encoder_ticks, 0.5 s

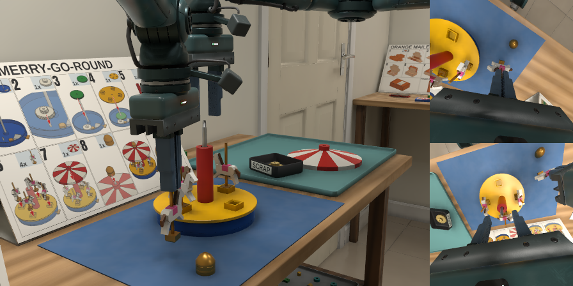R joints 89 4 -85 69 -92 94 -115, 503 31 183, -1 0 -100, 0 100 0, 46. L joints 100 41 -113 103 94 -72 75, 450 177 111, -1 -1 -100, -26 96 0, 3. Torso joints 403. Base. Camera 56 610 293, 58 -79 -22, -81 -59 -1
3061,2095,1076,2838,998,3120,741,46,3181,2514,765,3224,3121,1225,2906,3,403,0,0,2048

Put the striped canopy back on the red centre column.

3063,2272,1087,2989,1011,3139,750,46,3203,2373,794,3236,3155,1214,2929,0,399,0,0,2048
